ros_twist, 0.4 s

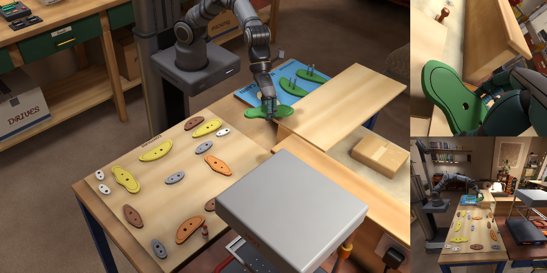R 617 -160 159, 0 -1 -100, 86 -51 0, 53, tips 13 7 105, 18 73 105, 3 72 105. Base. Camera 1191 -889 916, -56 47 -69, 66 75 -2

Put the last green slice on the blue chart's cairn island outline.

twist: {linear: {x: -0.020, y: 0.097, z: 0.007}, angular: {x: 0.01, y: 0.00, z: 0.91}}
gripper: {position: 0.039}
thumb: {thumb_x: 0.000, thumb_y: 0.000, thumb_z: 0.000}
index: {index_x: 0.000, index_y: 0.000, index_z: 0.000}
middle: {middle_x: 0.000, middle_y: 0.000, middle_z: 0.000}
cmd_vel: {linear: {x: 0.000, y: 0.000}, angular: {z: 0.000}}
